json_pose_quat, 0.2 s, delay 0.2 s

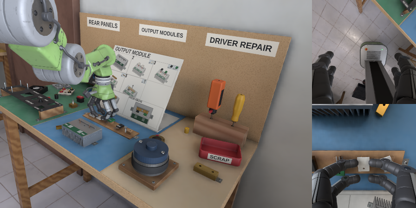R 537 -262 811, 0 0 -100, 59 80 0, 18, tips 18 -18 130, 18 17 130, -18 16 130, -18 -16 130. L 351 167 1024, 0 0 -100, 0 -100 0, 126, tips 18 74 147, 18 -74 147, -18 -74 147, -18 74 147. Base. Camera -291 -418 1227, 92 -7 -38, -4 -100 9
{"right": {"position": [0.537, -0.262, 0.811], "rotation": [0.001, -0.312, -0.950, -0.001], "gripper": 0.018, "thumb": [0.018, -0.018, 0.130], "index": [0.018, 0.017, 0.130], "middle": [-0.018, 0.016, 0.130], "ring": [-0.018, -0.016, 0.130]}, "left": {"position": [0.351, 0.167, 1.024], "rotation": [0.000, 1.000, 0.000, -0.001], "gripper": 0.126, "thumb": [0.018, 0.074, 0.147], "index": [0.018, -0.074, 0.147], "middle": [-0.018, -0.074, 0.147], "ring": [-0.018, 0.074, 0.147]}, "base": [0.000, 0.000, 0.000]}

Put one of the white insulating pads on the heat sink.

{"right": {"position": [0.534, -0.260, 0.831], "gripper": 0.003, "thumb": [0.018, -0.014, 0.128], "index": [0.018, 0.011, 0.128], "middle": [-0.018, 0.011, 0.128], "ring": [-0.018, -0.011, 0.128]}}
